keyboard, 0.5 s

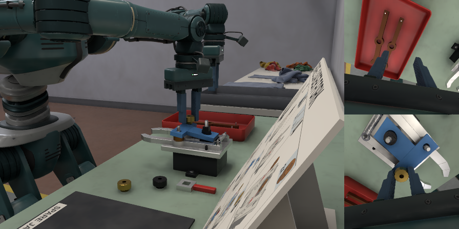R 38 187 738, 0 100 1, -85 0 -52, 26. L 124 142 945, 0 100 0, -28 0 -96, 51. Base. Camera 294, 0 24 97, 100 2 0

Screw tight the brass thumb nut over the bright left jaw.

R> e64 x10
